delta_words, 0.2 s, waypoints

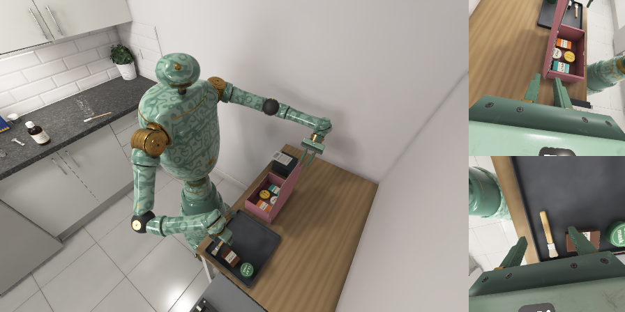R -62 939 408, 10 98 15, 81 0 -59, 82. L 357 814 746, -43 71 -55, -80 -1 61, 26. Base. Camera 1003, -1 71 70, 100 1 0

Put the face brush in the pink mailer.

R left 7 down 18 near 7 tipaway 0 L down 1 B500500500
